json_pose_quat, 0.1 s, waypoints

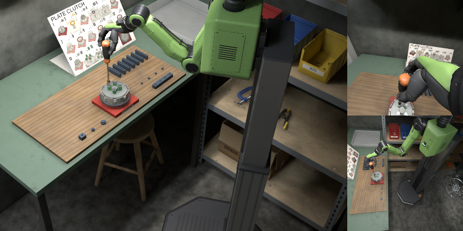R 547 -202 1163, 27 32 -91, 75 -66 0, 52, tips 15 13 124, 23 80 125, 6 80 125, -10 40 65. Base. Camera -8 1325 2317, 12 -72 -69, -98 -20 4
{"arm": {"position": [0.547, -0.202, 1.163], "rotation": [0.091, -0.890, -0.402, -0.195], "gripper": 0.052, "thumb": [0.015, 0.013, 0.124], "index": [0.023, 0.080, 0.125], "middle": [0.006, 0.080, 0.125], "ring": [-0.010, 0.040, 0.065]}, "base": [0.000, 0.000, 0.000]}

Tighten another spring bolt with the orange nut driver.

{"arm": {"position": [0.548, -0.202, 1.163], "rotation": [0.089, -0.890, -0.404, -0.193], "thumb": [0.015, 0.012, 0.124], "index": [0.024, 0.081, 0.125]}}
